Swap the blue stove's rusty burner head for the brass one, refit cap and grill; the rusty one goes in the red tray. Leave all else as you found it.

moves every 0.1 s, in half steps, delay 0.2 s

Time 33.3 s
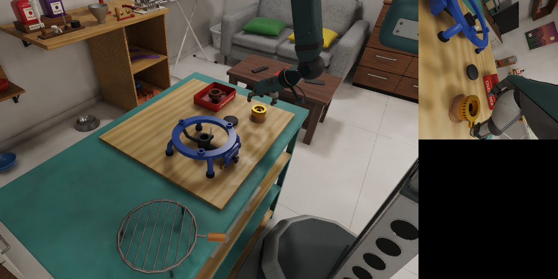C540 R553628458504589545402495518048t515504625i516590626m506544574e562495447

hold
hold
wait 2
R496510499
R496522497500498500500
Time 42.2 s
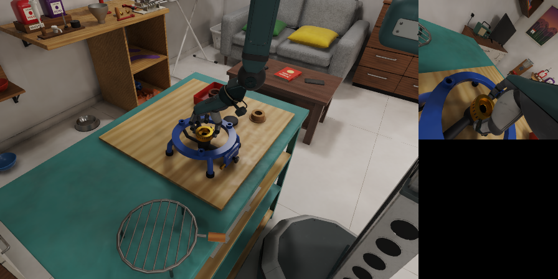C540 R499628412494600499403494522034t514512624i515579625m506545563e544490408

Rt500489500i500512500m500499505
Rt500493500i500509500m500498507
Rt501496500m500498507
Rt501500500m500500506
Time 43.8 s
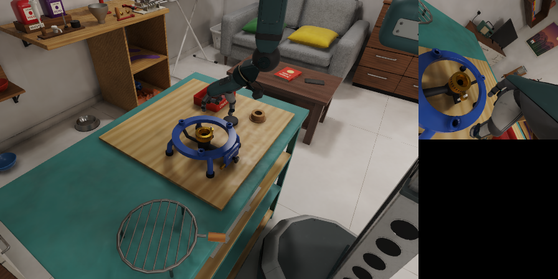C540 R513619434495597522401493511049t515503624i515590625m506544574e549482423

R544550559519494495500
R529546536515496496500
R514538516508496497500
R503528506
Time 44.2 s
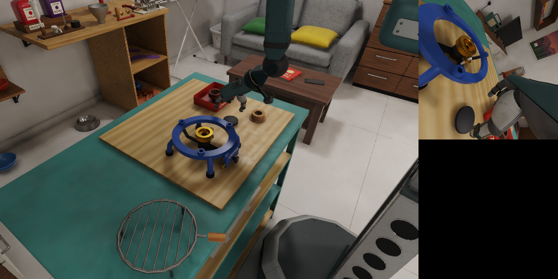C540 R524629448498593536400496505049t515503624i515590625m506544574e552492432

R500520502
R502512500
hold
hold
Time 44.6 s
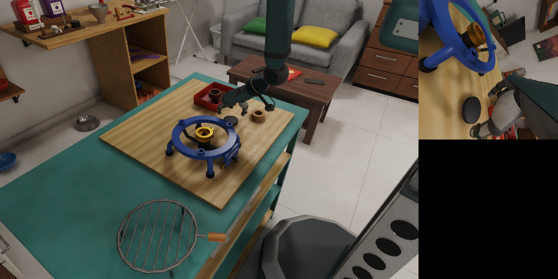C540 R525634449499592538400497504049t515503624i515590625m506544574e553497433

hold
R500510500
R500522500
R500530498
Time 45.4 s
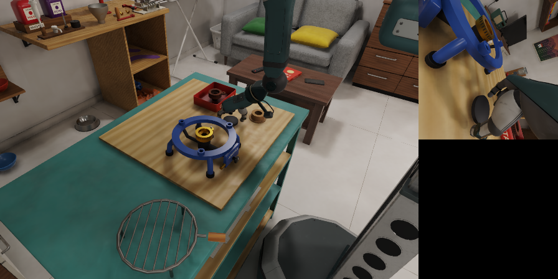C540 R525641449499592538400497504041t515508624i515584625m506544574e553504432

Rt500501500i501498500
Rt501506499i502492499m500500498
Rt501512498i502486498m500500497
Rt501515498i501485498m500500497
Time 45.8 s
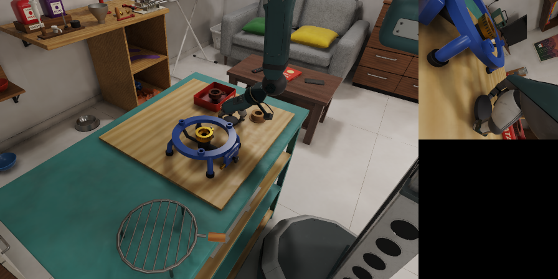C540 R525642449498592538400497504035t515512624i515580625m506544574e553505432

Rt501517498i501483498m500500497
R500498500t501517498m500500497
R500484500m500500497
R498466500m500500497
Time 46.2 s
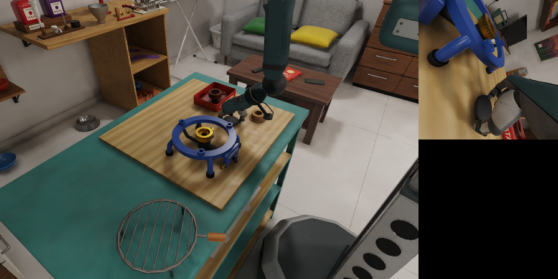C540 R525642449498592538400497504034t515512624i515579625m506544570e553505432

R495442493500498500500
R488426482500496500500m500500497
R476420468500490500500
R468424455500486500500m500500497
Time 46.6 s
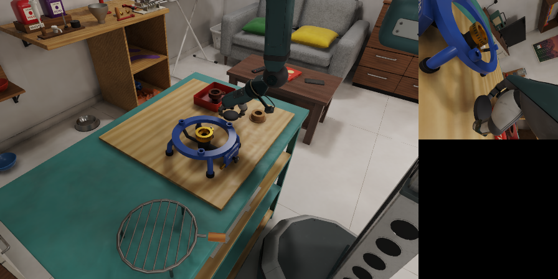C540 R523631447498592538400496502034t515512624i515579625m506544566e552494431

R460436442500484500500
R453448433500482500500
R450460424500480500500m500501499
R451470418500478500500
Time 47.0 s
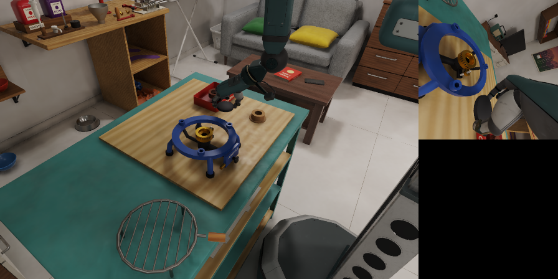C540 R515617436493592538401496490034t515512624i515579625m506544563e549480421

R451484416500478500500
R451496418500480500500
R461508430500484500500
R472518444500488500500
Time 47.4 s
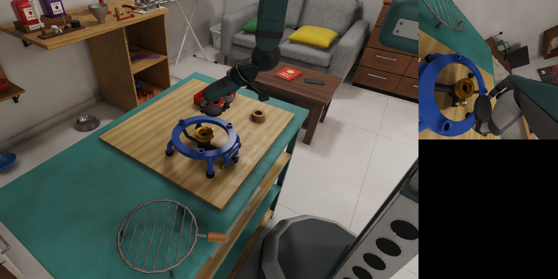C540 R504613419487592536403497475034t515512624i515579625m506545563e546476409

R485524466500492500500
R492526485
R499522494
R500518498
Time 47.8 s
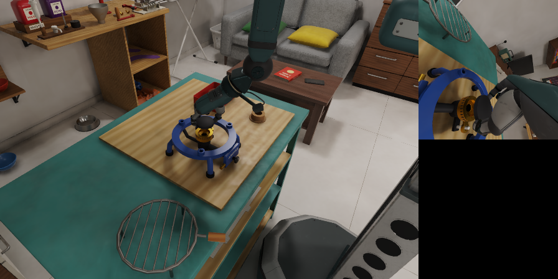C540 R500618411485592536405497469034t515512624i515579626m506545563e544481404

hold
hold
hold
Rt502518498
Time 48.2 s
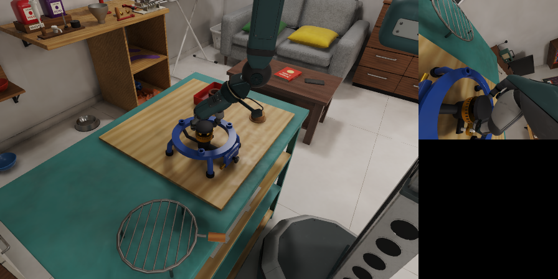C540 R500620411485592535405497469034t515512624i515579626m506545563e544484404

R500500498
R500506498498500500500
R500510498498502498500
R500514498
R500514500t501513499i501488498
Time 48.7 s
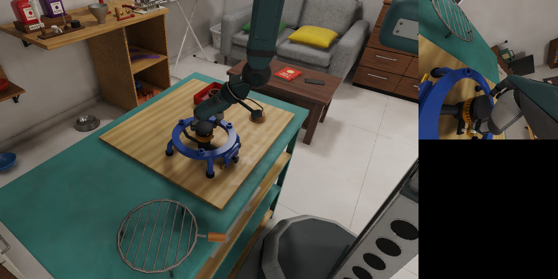C540 R500622411486593535405497469034t516513624i515579626m506545563e544485403

R500510500t500504500i500496500
R500506500t500499500i500501500
Rt500497500i500503500
Rt500495500i500505500
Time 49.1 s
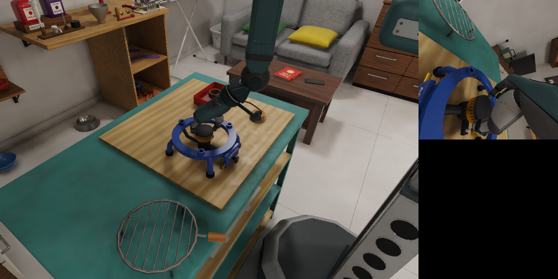C540 R500624411486593535405497469036t516511624i515580626m506545563e543487403

Rt499490500i500511500m500499505
Rt499493500i500509500m500498507
Rt499497500i500505500m500499508
Rm500500506
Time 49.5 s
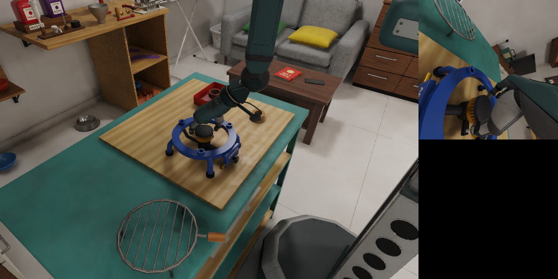C540 R500624411486593535405497469049t515503625i515590626m506543567e543487403

R500498500m500501504
R500484500
R500468498m500500502
R497462490495504507500m500500501
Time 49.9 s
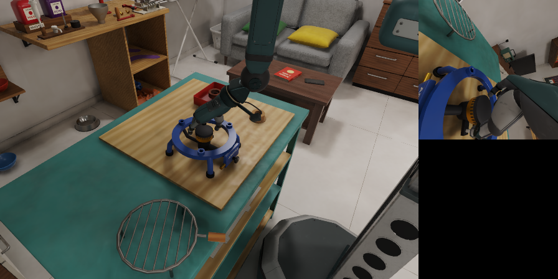C540 R500623411486593535405497469049t515503625i515591626m506544573e544486403

R491464477490508515500
R482472457483508518500
R474480438479508521500
R469488421475506521500
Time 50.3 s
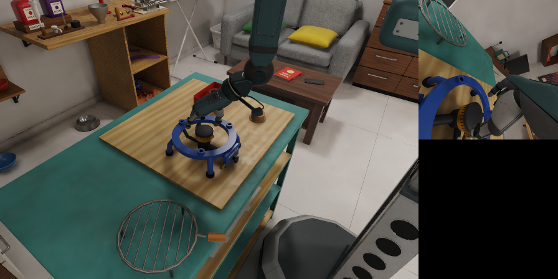C540 R497615405479594529404487474049t515503625i515591626m506544574e544481400

R466494412473504518500
R464500408471502516500
R465502406470502512500
R469506405471502506500
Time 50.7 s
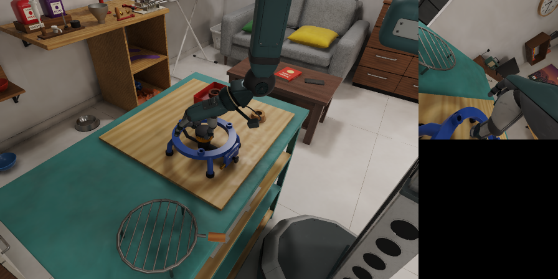C540 R489614387467594511407469482049t515503625i515591626m506544574e543485390

R469508403471502502500
R469512403470502498500
R469512405473502494500
R471516405473502488500
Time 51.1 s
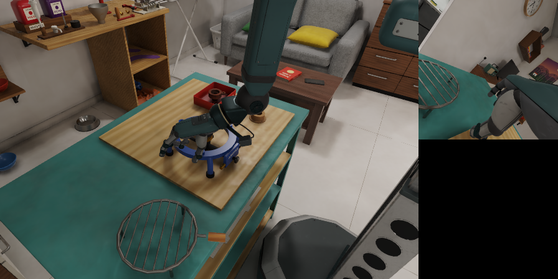C540 R482616366466593491407465491049t515503625i515591626m506544574e543490380

R473518403474504484500
R473524405476506481500
R474528410479506477500
R478532424483508475500
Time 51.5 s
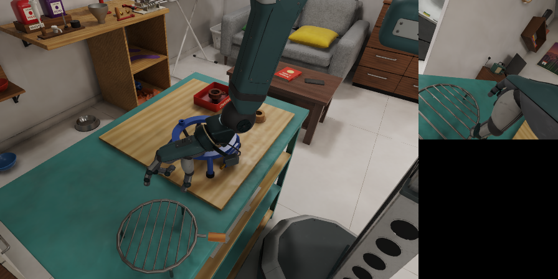C540 R476620345476594474403475500049t515503625i515591626m506544574e545496370

R484532441487508478500
R489530464492506483500
R494528485495504489500
R499524496
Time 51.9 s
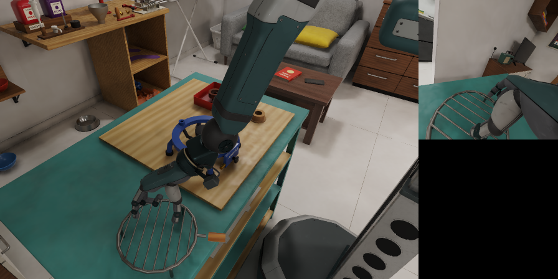C540 R473628332490594466401492507049t515503625i515591626m506544574e547504365

R502518500
R500508500
R500504500500500500500
hold
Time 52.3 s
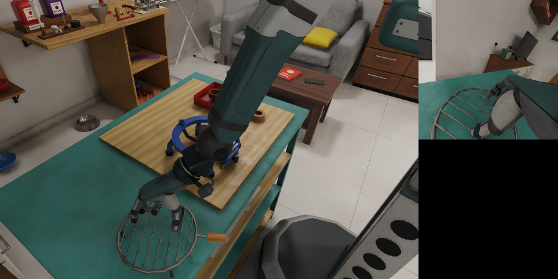C540 R473631331491593466401493508049t515503625i515591626m506544574e548509365

hold
hold
hold
R500498502
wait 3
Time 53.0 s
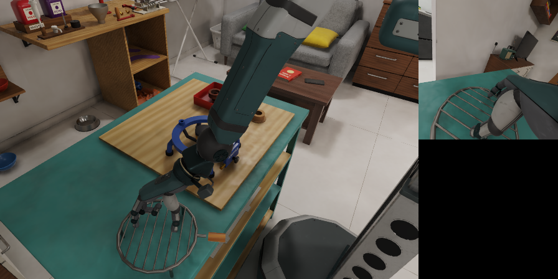C540 R473631331491593466401493508049t515503625i515591626m506544574e548509365

R502512500
R504522501
R502528500
R500530500
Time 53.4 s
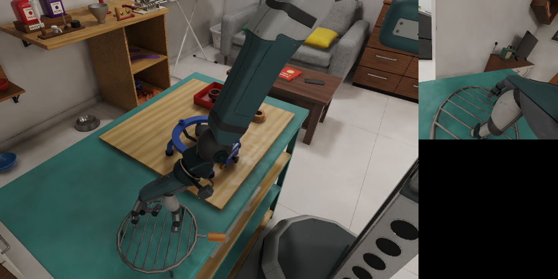C540 R473633332491593466401493508049t515503625i515591626m506544574e548511365

R500524500
R500518500t500499500i500496500
R500510500i500490500
R502506500i500490500
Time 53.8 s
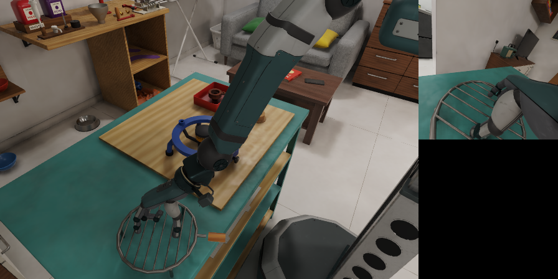C540 R473639331491593466401493508048t515502625i515588626m506544574e550517365

Rt500504500i500501500
Rt501509500i501499500m500500498
R500498502t501514500i501493500m500500497
Rm500500497
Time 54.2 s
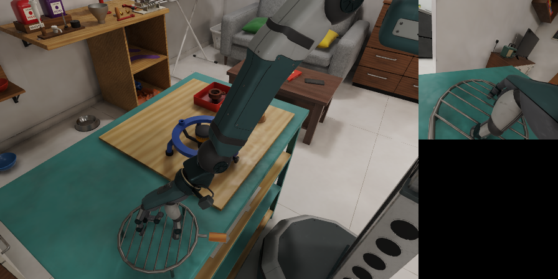C540 R473640331491593466401493508044t515505625i515585626m506544574e550518366

Rt500511499i500490499m500500497
R500498500m500500497
Ri501490499m500500497
Rt501509500m500500497
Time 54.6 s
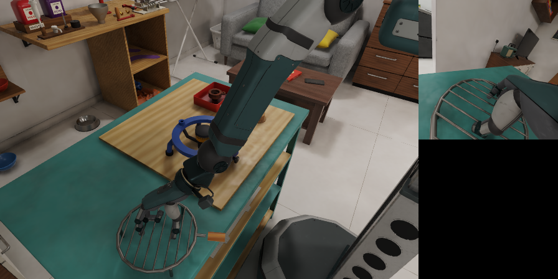C540 R473640332491593466401493508039t515509624i515583625m506544569e550518366

hold
Rm500500497
hold
Rt501510500m500500497
hold
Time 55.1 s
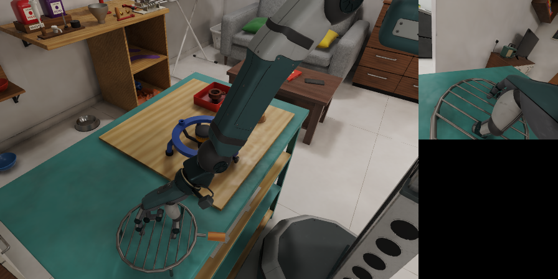C540 R473640332491593466401493508039t515509624i515583625m506544565e550518366

hold
R502486498m500501499
R502474500
R500466500
R500464500
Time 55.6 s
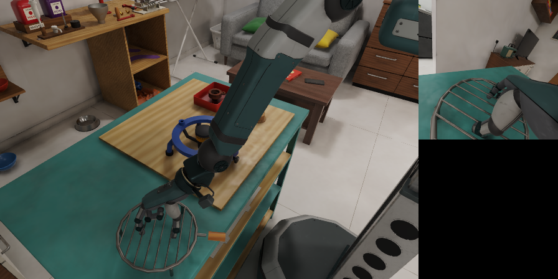C540 R473637331491593466401493508040t514509624i516583625m506545563e549515365

R500466498
R502474500
R502486500
Rt503510500i500491500
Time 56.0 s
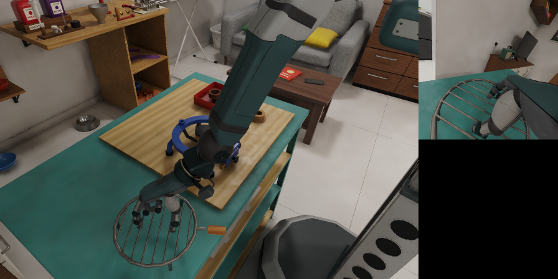C540 R473631332490593466401493508040t514509624i516583625m506545563e548508365

hold
hold
hold
hold
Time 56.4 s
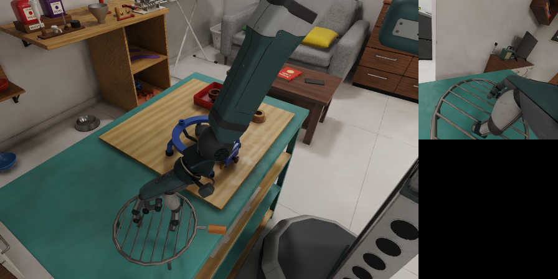C540 R473631332491593466401493508040t516509624i515583625m506545563e548508365

hold
hold
R503484506498502500500
R507468519498504500500
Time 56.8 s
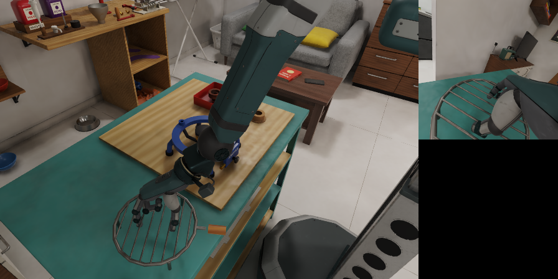C540 R473631332491593466401493508040t516509624i515583625m506545563e548508365

R512454544500506498500
R517452565500510498500
R521452582500512498500
R526456590500514498500t500509500
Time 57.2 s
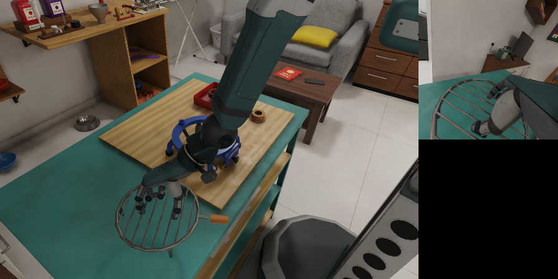C540 R475623340489593466401493513040t516509624i515583625m506545563e546497368

R527460593500514498500
R527464595502516498500
R529466597502516498500
R531470597500516498500
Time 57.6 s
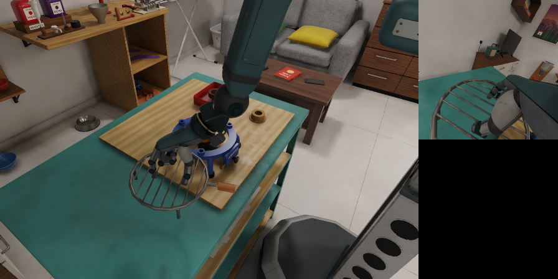C540 R481614360486593468403493523040t515509625i515583625m506545563e544485378

R531472597500518498500
R533474597500518500500
R535478598502518500500
R537482598502518498500
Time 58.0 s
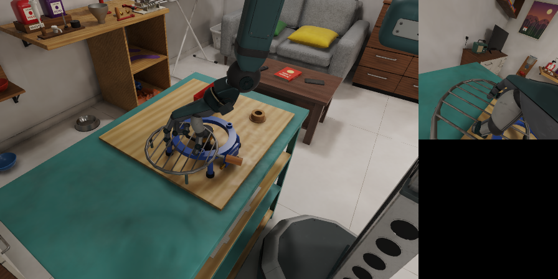C540 R487609380481594470407493536040t515509625i515583625m506545563e544477389

R539486596500520498500
R539490594500520498500
R535500582500518498500
R529508565500514498500
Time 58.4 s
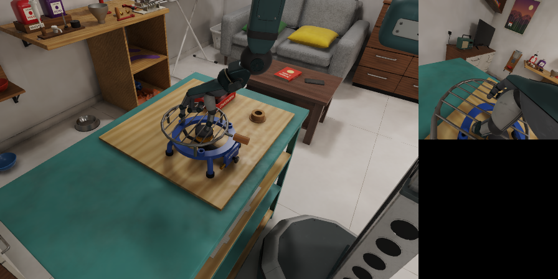C540 R495606400478594474413493549040t515509625i515583625m506545563e546472402

R519518541500508498500
R509522521500504500500
R505522509500502500500
R501516504
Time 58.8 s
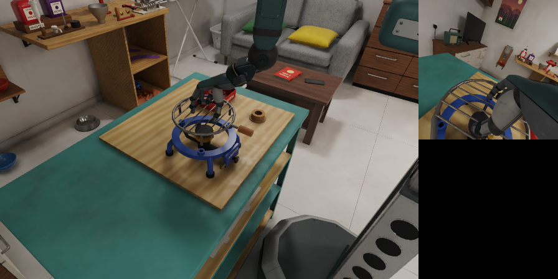C540 R499609410476594475417493555040t515509625i515583625m506545563e546475408

R502508502
hold
hold
R500498498
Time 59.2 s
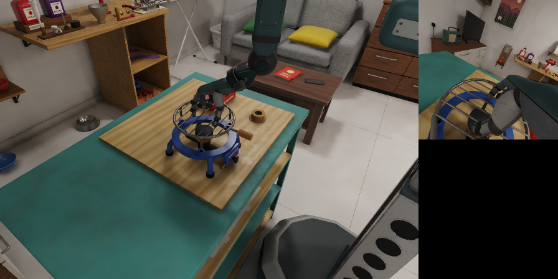C540 R499612410476594476417493555040t515509625i515583625m506545563e546478409

hold
hold
R500502502498502500500
R500508502
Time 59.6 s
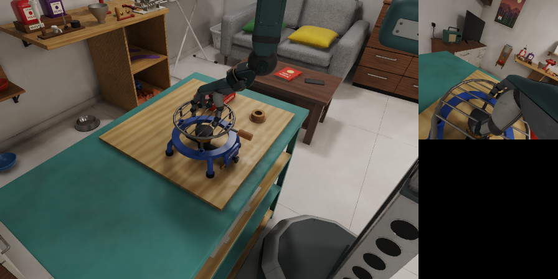C540 R499612410476594476417493555040t515509625i515583625m506545563e546478409

R500514502498502498500
R500514500
R500514500
R502514500
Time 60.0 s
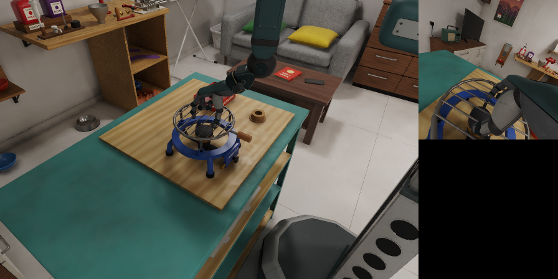C540 R499615411477594475418495556040t515509625i515583625m506545563e545481409

R502514500
R500514500t502508500i501493500
R500510498t501503500i500498500
R500506498500500500500t500499500i500501500
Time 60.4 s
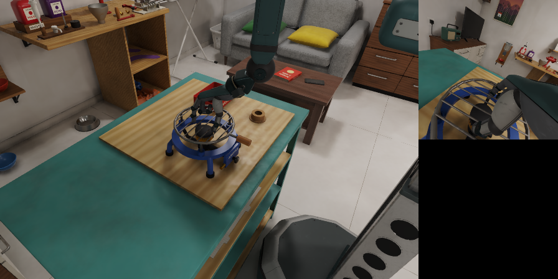C540 R499619411477594475418494556040t515509625i515583625m506545563e545484409

Rt500496500i500503500
R500500500t500495500i500503500
hold
Rt500499500i500503500m500500501
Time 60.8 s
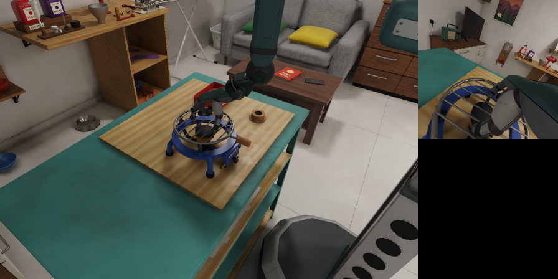C540 R499619411476594475418494556046t514505625i515587625m506545563e545485409

Rm500499502
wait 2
R500482500
R500462500
R502442500m500500503
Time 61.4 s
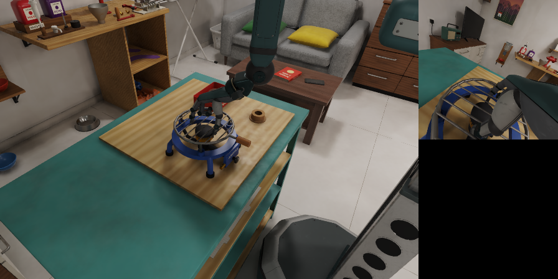C540 R499618411476594475418494556047t515504625i515589625m506544565e545483409

R506430499504498503500t500494500i500507500m500500504
R519430497513488508500t501484499i501514499m500500506
R531438492521482511500i501514498m500500506
R538448491525478512500
